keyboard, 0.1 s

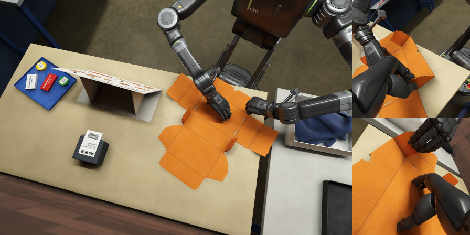R 197 1004 384, 1 100 -3, 81 -3 -58, 96, tips 16 -12 122, 21 106 124, 4 109 125, -13 107 122, -28 104 102. L 359 948 369, 10 99 13, 81 0 -58, 0, tips 15 -38 124, 21 -49 125, 4 -50 124, -13 -49 122, -27 -49 110. Base. Camera 1818, -2 95 32, 100 2 0

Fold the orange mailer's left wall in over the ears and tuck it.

R> x6 L> a3 s3 i3 l2
